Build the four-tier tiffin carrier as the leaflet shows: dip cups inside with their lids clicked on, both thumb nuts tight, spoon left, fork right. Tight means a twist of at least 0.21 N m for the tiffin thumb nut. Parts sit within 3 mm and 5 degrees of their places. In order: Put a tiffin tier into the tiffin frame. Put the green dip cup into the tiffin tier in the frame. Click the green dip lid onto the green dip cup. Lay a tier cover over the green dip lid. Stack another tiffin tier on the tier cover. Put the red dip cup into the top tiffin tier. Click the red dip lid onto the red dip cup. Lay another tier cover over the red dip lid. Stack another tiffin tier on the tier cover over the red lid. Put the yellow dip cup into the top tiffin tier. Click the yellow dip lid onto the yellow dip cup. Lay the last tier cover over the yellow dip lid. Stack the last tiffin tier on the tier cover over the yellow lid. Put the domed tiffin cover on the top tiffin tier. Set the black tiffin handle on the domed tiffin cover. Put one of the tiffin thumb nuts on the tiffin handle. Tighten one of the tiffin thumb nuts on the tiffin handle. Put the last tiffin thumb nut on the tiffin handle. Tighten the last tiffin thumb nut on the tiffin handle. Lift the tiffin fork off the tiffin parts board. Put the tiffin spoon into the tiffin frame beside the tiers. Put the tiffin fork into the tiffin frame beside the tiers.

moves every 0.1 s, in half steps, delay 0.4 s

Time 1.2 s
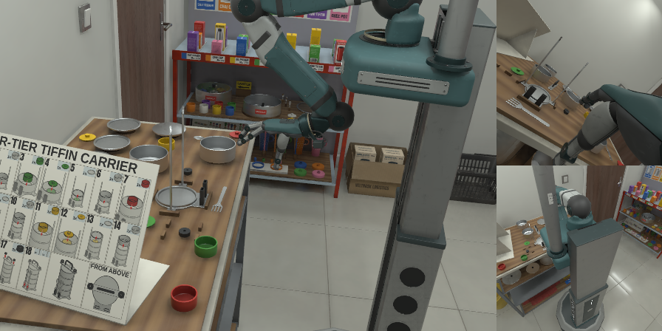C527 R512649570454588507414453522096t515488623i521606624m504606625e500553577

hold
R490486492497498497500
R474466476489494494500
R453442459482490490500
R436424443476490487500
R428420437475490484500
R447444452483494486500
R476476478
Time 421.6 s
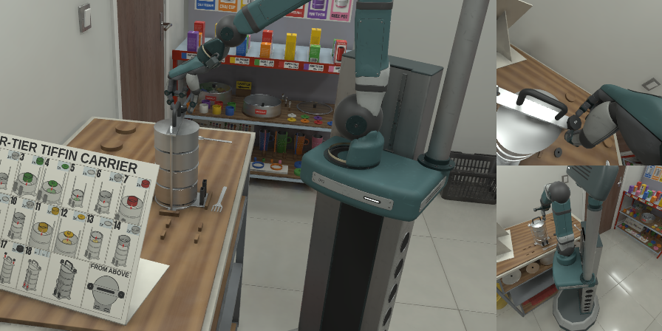C527 R459618568498600494406500534020t515523625i515571626m506543574e564524545

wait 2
R499500494521466496500t500501500i500499500
R498500489545434491500t500505500i500494500
R501502488558420496500
R503502488557426502500t500505500i500494500
R504500493536452502500t499500500i500494500
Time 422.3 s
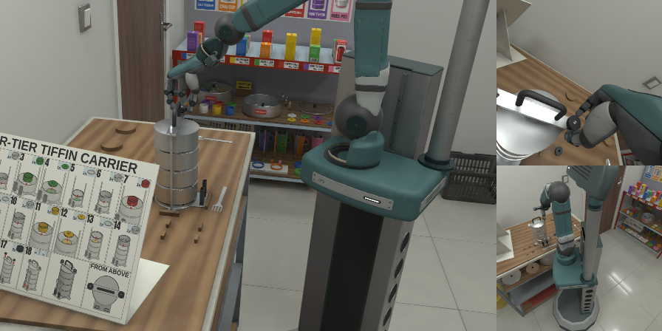C527 R459618568499600499404500527019t515523625i515571626m506543574e564524545

R501500496514482501500t500499500i500494500
Rt500505499i500494498
R500500500496504499500t501512497i502489496m500500497
R499500504478526497500t502519495i503485494
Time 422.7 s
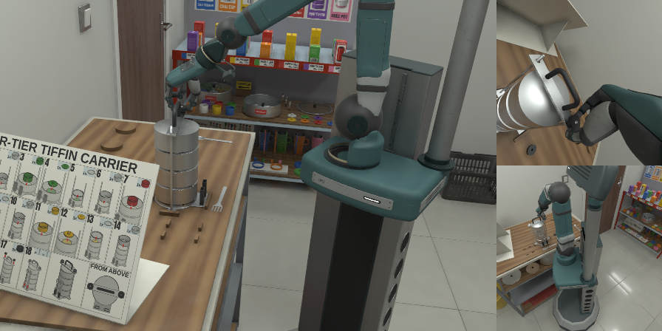C527 R459618567493594532402500480013t516527625i515566626m506543574e565524544

R496498507460552496500i503483494m500500497
R498498510449568499500m500500497
R500498510445576507500t503518495m500500497
R504500509446582515500m500500497
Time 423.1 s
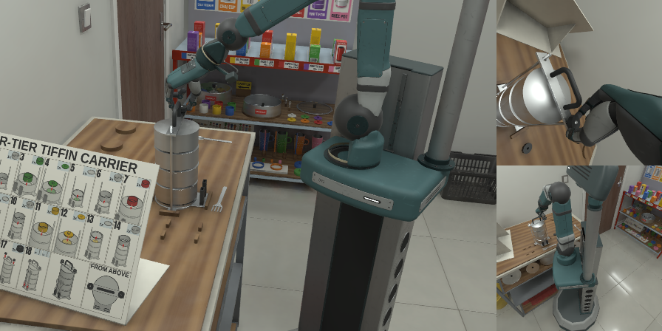C527 R459618567493594532402500479011t515528624i515564625m506543573e566524544

R506500510446582523500m500500497
R509502508448578532500
R511504506453572539500t505514497i502488497m500500498
R511506504455562546500t502505499i501496499m500500501
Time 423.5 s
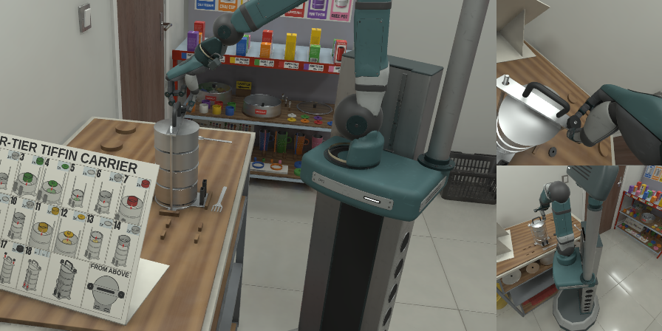C527 R459618568497600493407500536010t513528624i516563625m507543569e564524545

R509506504461550547500t500499500i500501500
R507504504477530532500t500496500i500503500
R502502502494508511500t501495500i500504500
R494498501514484483500t501496500
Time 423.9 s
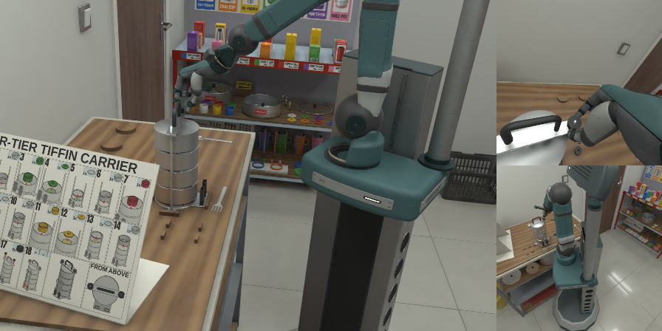C527 R460618568468590470432500574010t512528624i516564625m507544567e568524544

R490496498531462462500m500500501
R490494498543446454500t501499500i499502500m500500503
R491494496546434457500t502500500m500500505
R491496492551426464500m500500502
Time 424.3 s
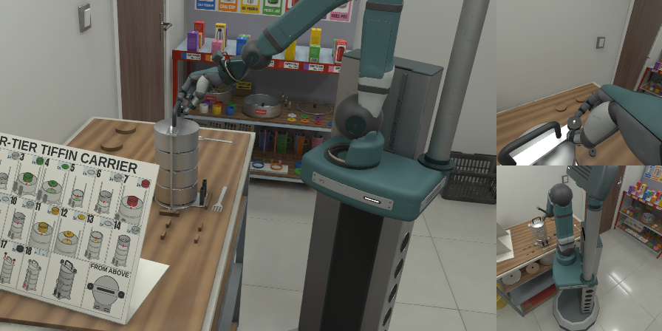C527 R460619568448579466445500584016t512524624i516567626m507544568e571524543

R492498490553420471500m500500502
R494498489553418481500m500500502
R497500487554420489500t501505500i500494500
R501502488554426497500
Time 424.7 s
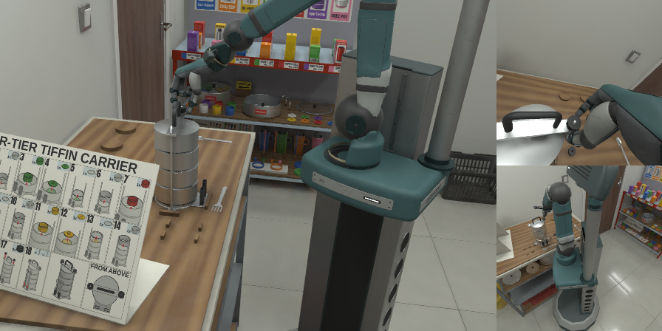C527 R460618568490598484413499549019t514523624i515570626m507543572e565524544

R503502488549436502500i500494500
R502500492532460503500t500501500i500494500
R501500496t500503499i501495498
R500500498502498500500t500510498i502489497m500500498
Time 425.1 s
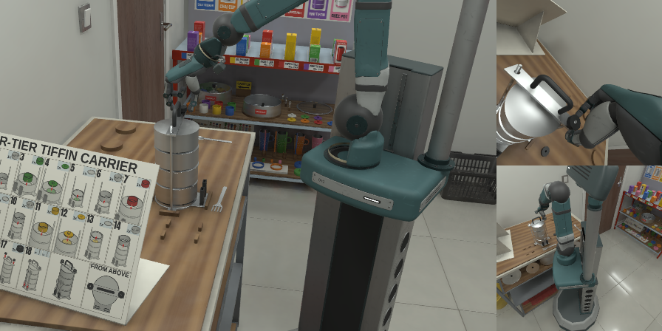C527 R459618568499598522400500495014t515526624i515566626m507543574e564524545

R500500500496504499500t501515496i503485495m500500497
R500498502478526497500t500509498i501491498
R497498505460552497500t500506499i501493498m500500497
R498498510449570501500t501507498i501492497m500500497
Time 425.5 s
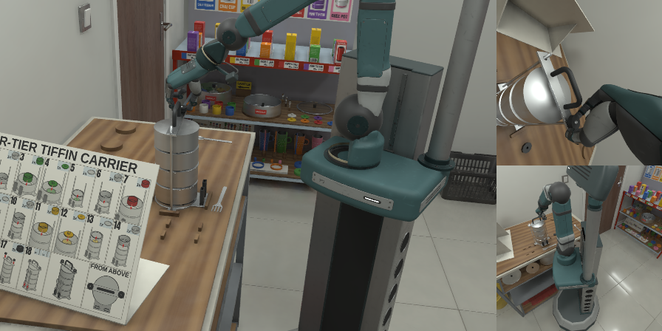C527 R459618568492594534403500477012t516527624i515564625m507543574e566524544

R500498510445576507500t502509498i501491497m500500497
R504500509446580515500t503511497i501490497m500500497
R506500510446582521500t504513497i501489497m500500497
R510502508449578530500t505515496i502487496m500500497
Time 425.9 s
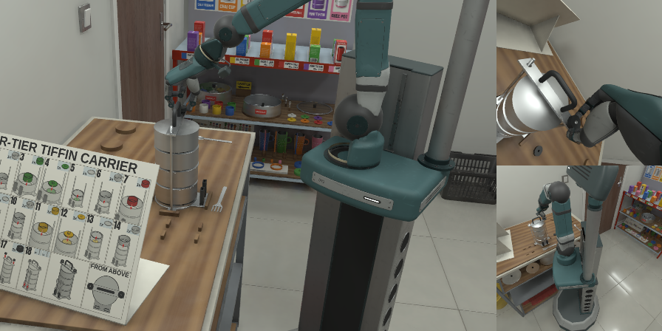C527 R459618568500599512400499508012t513527624i516563625m507543570e564524545

R510504508453570539500t505511497i502489497
R511504504457562546500t502504499i501496499m500500501
R511506504461550547500t500498500i500501500m500500502
R507504504477530532500t500496500i499503500
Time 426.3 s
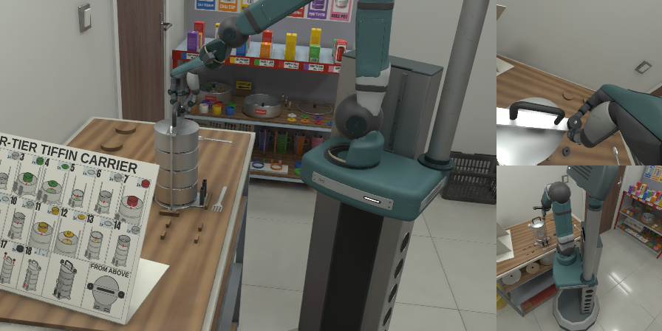C527 R459618568487597480416500555011t512528624i515563625m507544567e565524545

R503502503494508509500t501496501i500504500
R496498501514484483500t501497500
R492496500531462462500t501499500i500503500m500500501
R488494497541446453500t502500500m500500504
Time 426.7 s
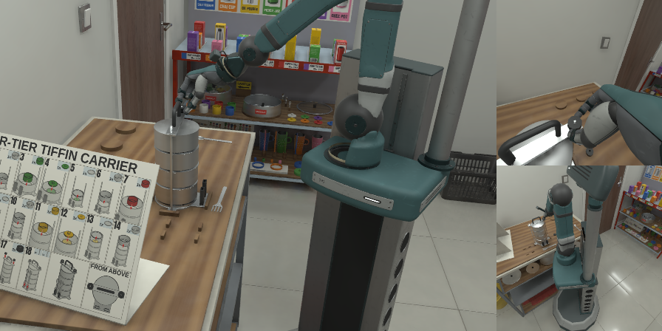C527 R460619568449579466445500583013t512527624i516565625m507543567e570524543

R489494496546436457500m499500505
R490496492551426464500i500501500m499500505
R492498490553420471500t501500500m499500502
R494498489555418481500m500500502
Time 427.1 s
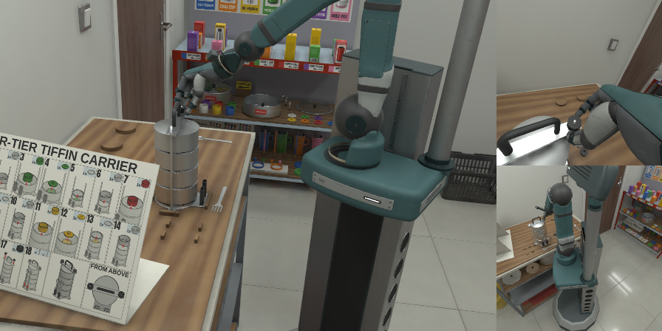C527 R460619568467590470432499574018t513524624i515569625m507543568e570524543

R499498487554420489500t501504500i500495500
R501500486554426497500
R503502488549436502500i500495500
R502502492532460503500t500503500i500495500
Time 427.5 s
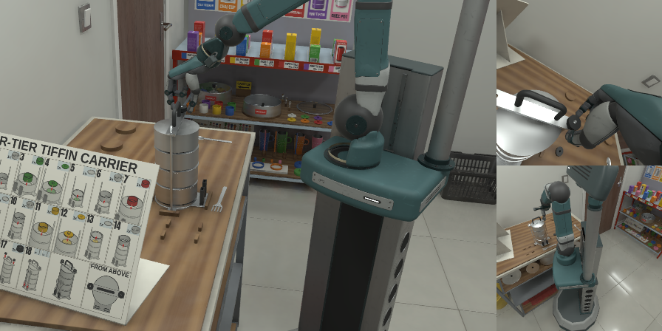C527 R459618568500600502402500522018t514524624i515570625m506543573e564524545

Rt500498500i500495500
R500500498502498500500t500502500i500496499
R500500500496504499500t500509498i501491497m500500498
R499500504478526497500t501516496i502486495m500500497
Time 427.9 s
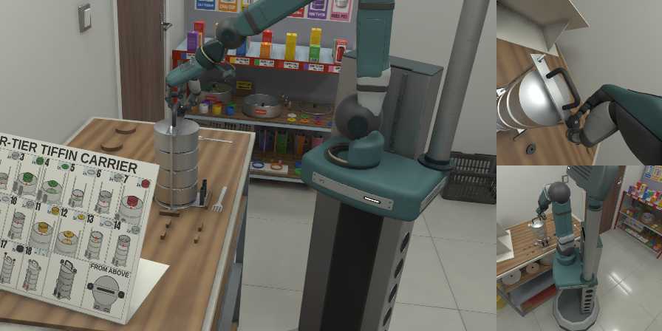C527 R459618568493594532402500480013t515526624i515566626m506543574e565524544

R496498507460552497500t501517495i503484494
R498498510449568499500i503483494m500500497
R500498510445576507500t503517495i502484495m500500497
R504500511446580515500t505517495m500500497
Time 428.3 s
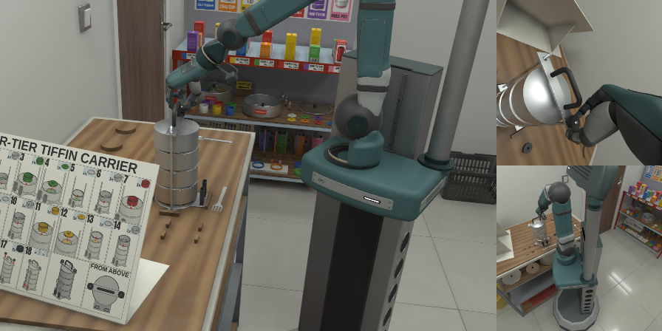C527 R459618567493594532402500479011t515527624i515564625m506543573e566524544

R508500512446582523500t507517495m500500497
R510502510448578532500
R512504509451572539500t507513497i502488496m500500498
R513506507456562544500t502504499i500496499m500500501
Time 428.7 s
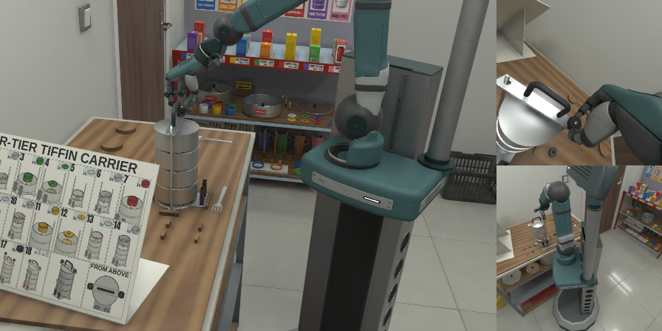C527 R459618568497600493406499535010t511528624i515563625m506543569e564524545

R511508504462550545500t500498500i500501500
R509506504475530531500t501496501i500503500
Rt502495501i500503500
Rt501496500
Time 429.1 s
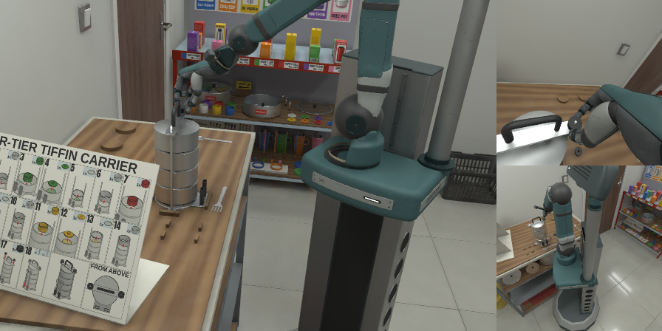C527 R460618568467590470432500573010t510529623i515564625m507543567e568524544

R500500502500500500500t501499500
Rt502500500i500502500m500500502
Rt503500501
Rt504500501i500502500m500501503
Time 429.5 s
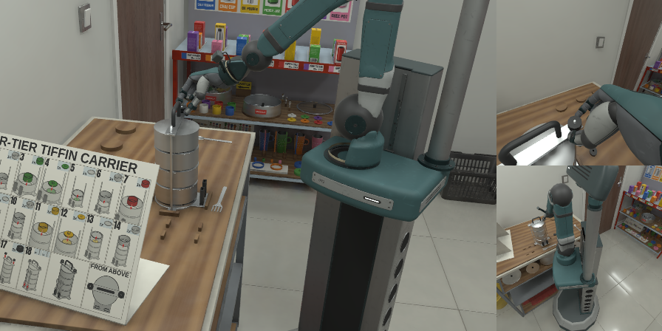C527 R460619568446577466447500585016t510524624i515567625m507544568e571524543

Rt503500500m500500502
Rt502500500m500500502
Rm500500502
Rt501495500i500505500m500500502
Rm500500502
hold
Rt500498500
hold
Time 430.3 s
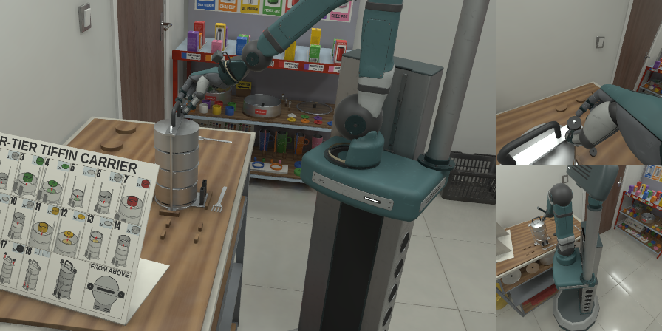C527 R460619568446577466447500585018t515524624i515570626m507544572e571524543

R500500502501498494500
R498502502501496488500
R498502502501496484500
R498500502501494484500
R498498502501494484500
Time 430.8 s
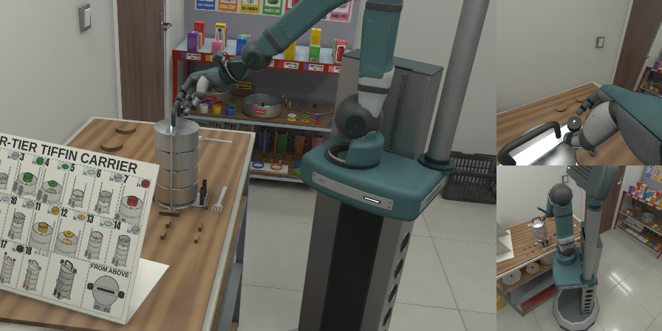C527 R460619568446577466447500585025t515519624i515575626m507544574e571524543

R498500502499494484500
R496502501499494484500
R496502501499494485500
R498502502501494486500
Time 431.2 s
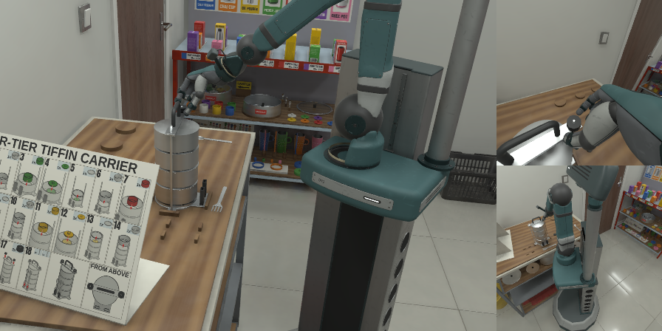C527 R460619569455582465444505583026t515519624i515575626m507544574e570524543

R498500502501494486500
R498500502499494484500
R496502501499494484500
R496502501499494484500
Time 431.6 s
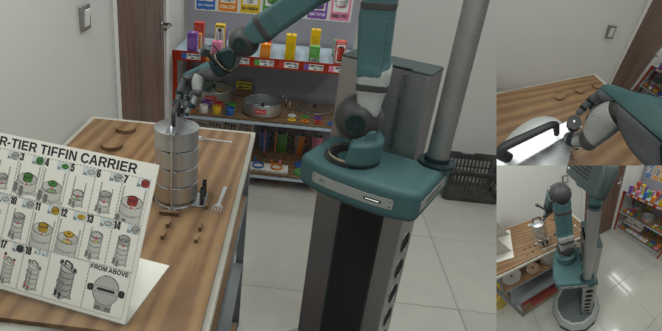C527 R460620569466587464442511581026t515519624i515575626m507544574e567524544

R498500500499494485500
R500500500500496492500
hold
hold
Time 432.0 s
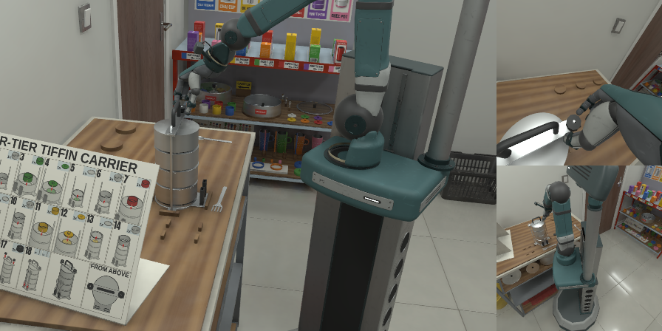C527 R460620569478590462440518578026t515519624i515575626m507544574e564524545

Rt500506500i500495500
hold
Ri500495500
Rt500504500i500495500
Rt500499500i500494500
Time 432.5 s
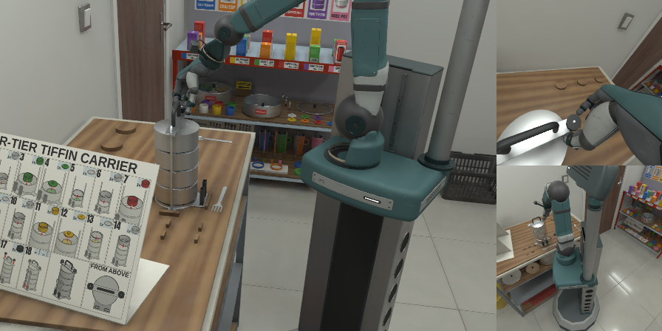C527 R460620569485591462439522576026t515519624i515575626m507544574e562524546

Rt500502499i500497499
Rt501514496i502487496m500500499
Rt502527492i503476492m500500497
Rt503534487i505469487
Rm500500497
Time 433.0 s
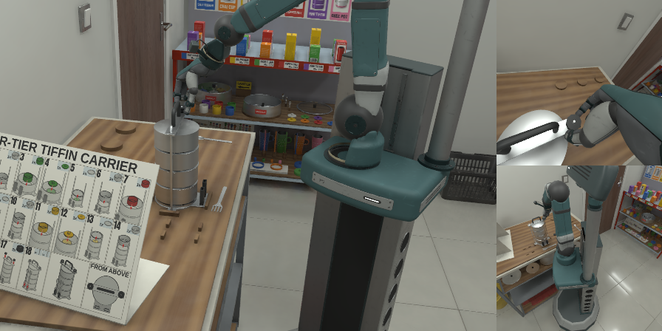C527 R460620569485591462439522576018t515523625i515569626m507544574e562524546

Rt503531487i506471487m500500497
Rt503518492i503483492m500500497
Rt503510497i502488495m500500497
Rt501489506i498514505m499500506
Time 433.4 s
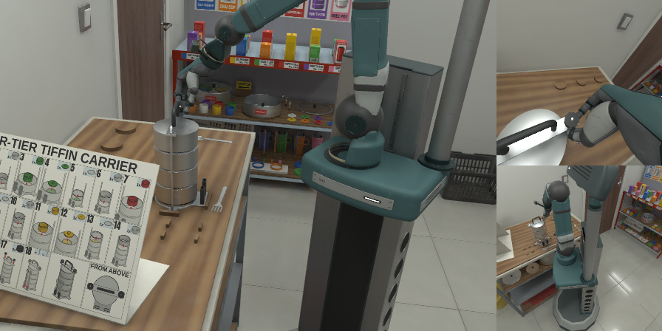C527 R460620570484591462439522577000t516541620i517552620m507544571e562524546

Rt501492506
Rt502494504i499507503
Rt503511496i502488496m500500499
Rt504519492i503479492
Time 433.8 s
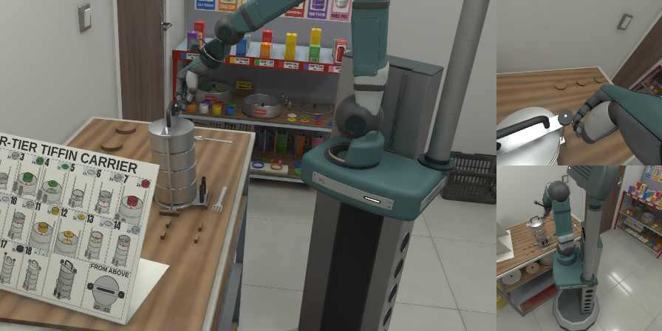C527 R460620570484591462439522577000t514544619i517552621m507544568e562524546

Rt503510496i502488496
Rt502489502i500507501m500500501
Rt501475504i498519503m500500502
Rt501474503i498521502
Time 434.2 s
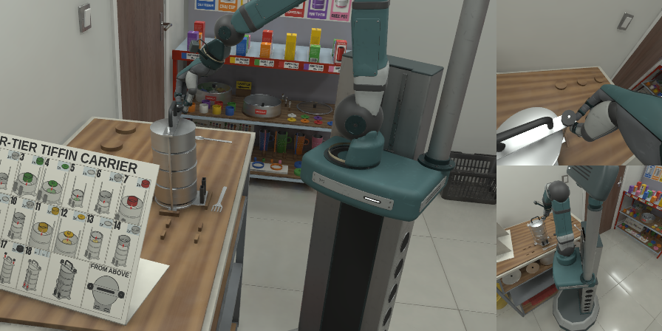C527 R460620569485591462439522576000t514540622i516559624m506544573e562524546

Rt502478501i499516501
Rt503487500i500506500
Rt501498500i500500501
Rt500503500i500498500
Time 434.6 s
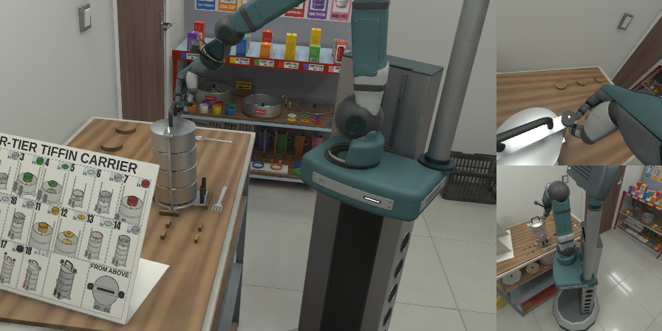C527 R460620569485591462439522576016t514526624i515570625m506543574e562524546

R500498498501502506500
R502498498501504513500
R504498499501504515500
R504498499501504515500
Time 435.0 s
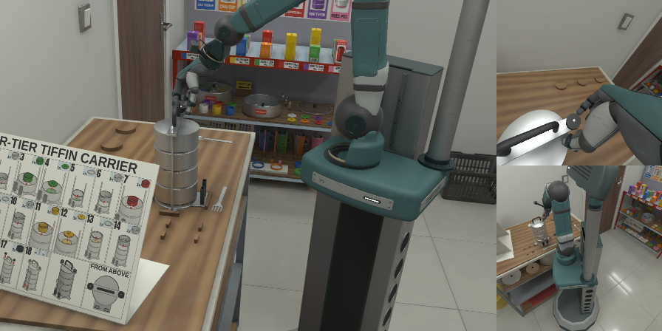C527 R460620569485591462439522576029t516515624i515576626m506543574e562524546

R502498498501504515500
R502498498501504516500
R502498498501504516500
R504498499501504516500
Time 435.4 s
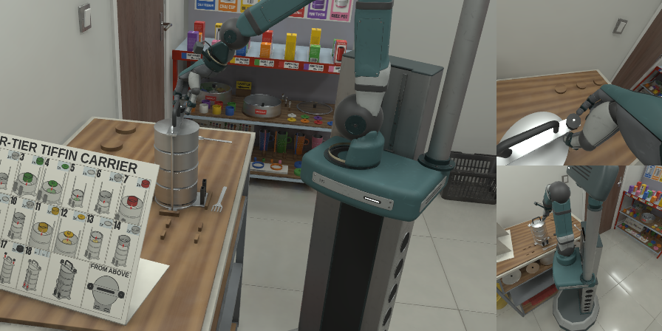C527 R460620569477590463440516578025t516519624i515574625m506543574e564524545

R504500499501504515500
R502500498501504516500
R502498498501504516500
R502498498501504515500
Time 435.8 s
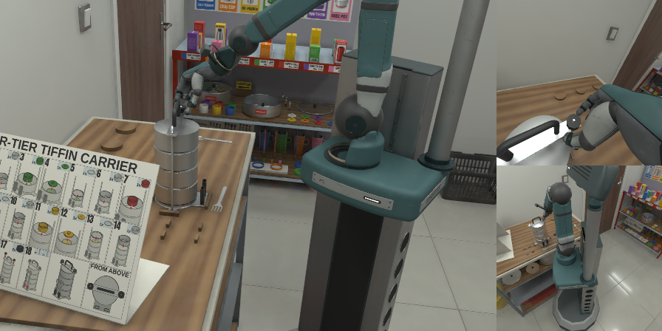C527 R460619569465587465441509580025t516519624i515574625m506543574e568524544

hold
hold
R500500500
hold
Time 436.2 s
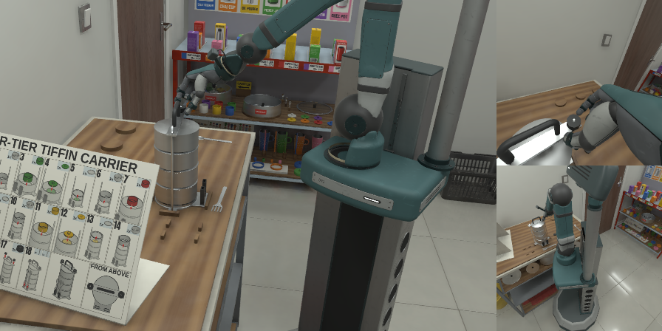C527 R460618568455583466442502582025t516519624i515574625m506543574e570524543

hold
hold
hold
Rt500504500i500496500
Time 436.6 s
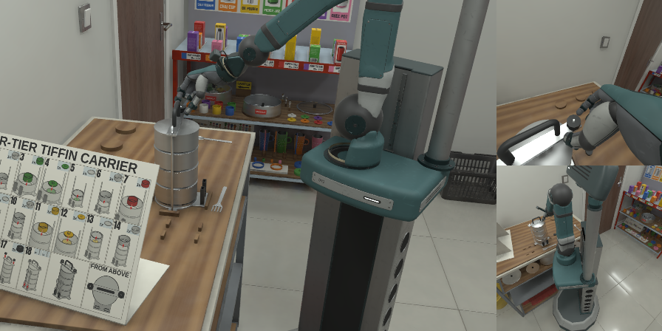C527 R460618568453582467443500582025t516519624i515574625m506543574e571524543

R500500500500500502500
Ri500496500
R500500500500500500500t500503500i500496500
Rt500503500i500496500
Rt499503500i499496500
Rt499503500i499496500
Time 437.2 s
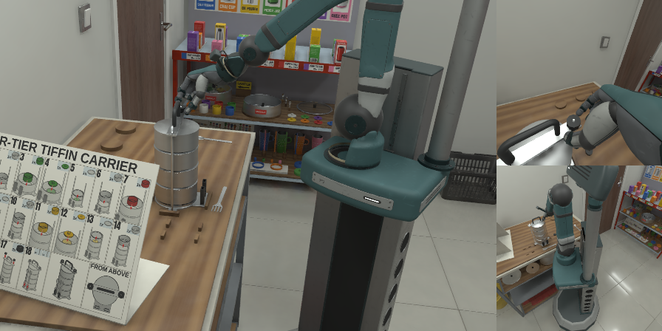C527 R460618568452581467443500582021t516521624i515572625m506543574e571524543

Rt500503500i500496500
Rt500504500i501495500
Rt500504500i501500500
Rt499500500i500498500
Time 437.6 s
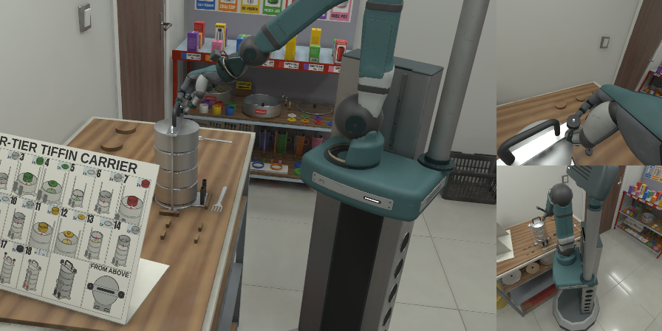C527 R460618568452581467443500582015t515525624i515567625m506543574e571524543

Rt500508498i501490497m500500499
Rt501516495i502481494m500500497
Rt503522493i504476491
R496498499508490491500m500500497
R490496498520474476500t503522493i504477492m500500497
R486496497532456464500m500500497
R487496495539444461500m500500497
R490496492542436466500m500500497
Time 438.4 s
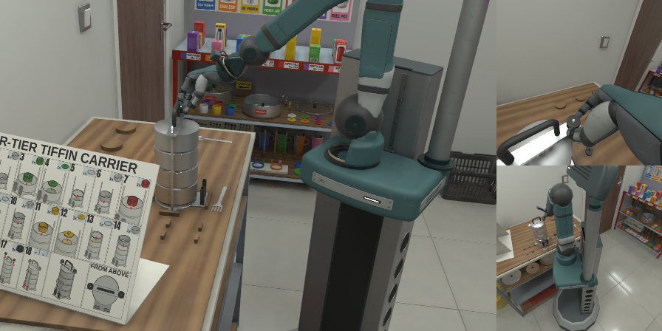C527 R460619568452581467443500582010t515529624i515564625m506543572e571524543

R490498488545430471500
R493498486548428478500m500500497
R495500487548428486500
R497500485547430492500
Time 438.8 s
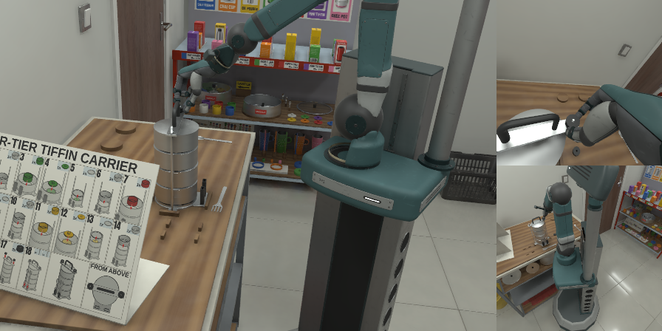C527 R460618569479595475423500564010t517529624i515563625m506544568e567524544

R499502484546434496500t500522493m500501498
R503502486535450499500t500511497i502489497m500500499
R502502490518474500500t501500500i500499500m500500501
Rt502498500i500502500
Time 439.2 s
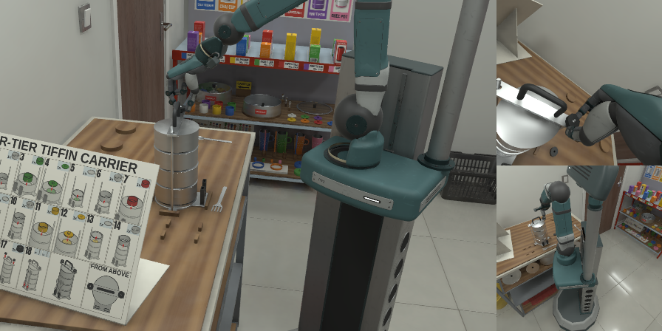C527 R459618569500600508401499514009t517529624i515563625m506544565e564524545

Rt502496500i500503500
Rt501495500i500505500m500500502
Rt500495500m500500502
Rt499498500m500498504
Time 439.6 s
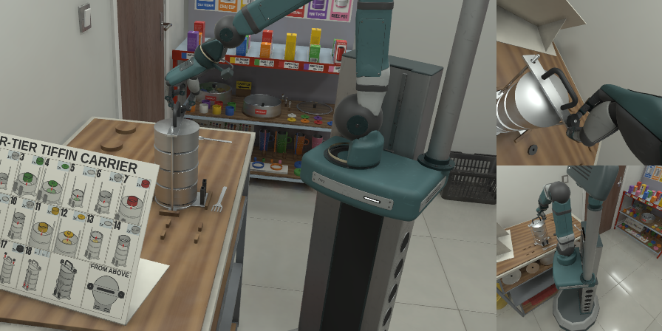C527 R459618568496596528401500486011t515528624i515565626m506544564e565524544

Rm500500506
R500498502490512500500m500500506
R499498506474536498500m500502504
R498498510459556501500m500500502
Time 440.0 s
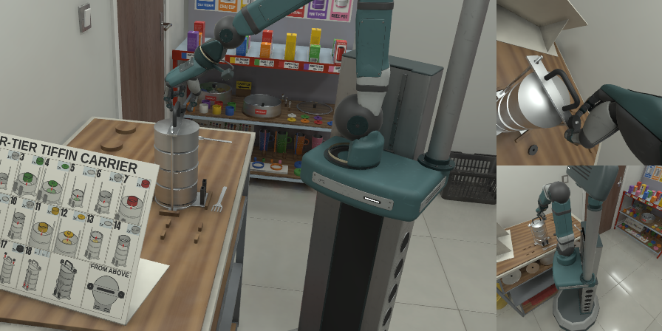C527 R459618567496596528401500486018t516524624i515570626m506544566e565524544

R500500510454568506500m500500502
R502500509453568510500t499500500
R506500510456566515500
R505502507468550514500
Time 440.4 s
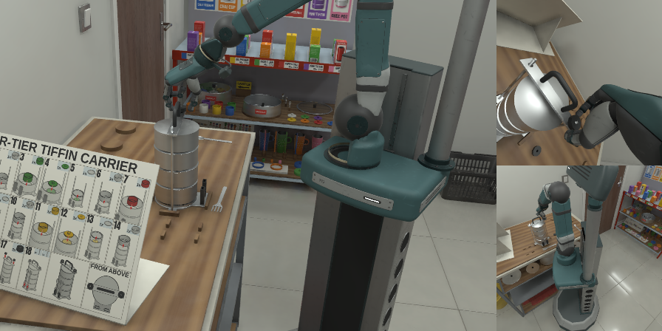C527 R459618568500599516400500502019t516523624i515571626m507544573e563524545

R503502505484526509500
hold
hold
hold
